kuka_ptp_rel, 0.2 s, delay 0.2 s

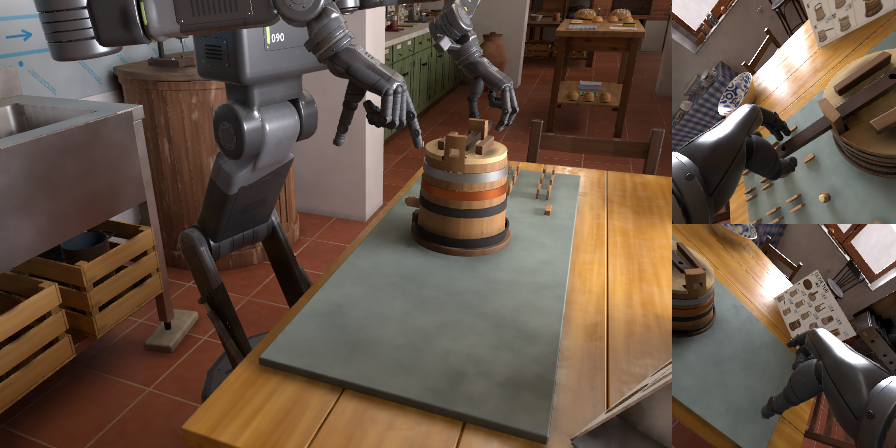R joints 84 62 -81 107 -102 59 -162, 494 -239 1092, 1 1 -100, 87 49 1, 72, tips 15 -12 123, 15 106 124, 6 44 74, -10 40 66, -21 39 60. L joints 98 59 -113 127 44 -72 93, 427 237 1013, 0 0 -100, -98 -22 0, 34, tips 14 -22 124, 24 -71 126, 6 -71 125, -10 -40 66, -22 -39 60. Torso joints 394. Base. Camera 982 -869 1315, -62 67 -41, 74 67 -2

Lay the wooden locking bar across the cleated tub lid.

R: PTP_REL {A1 0.01, A2 0.00, A3 0.00, A4 0.04, A5 -0.03, A6 0.02, A7 0.05}
R: GRIP(71.3)
L: GRIP(34.4)
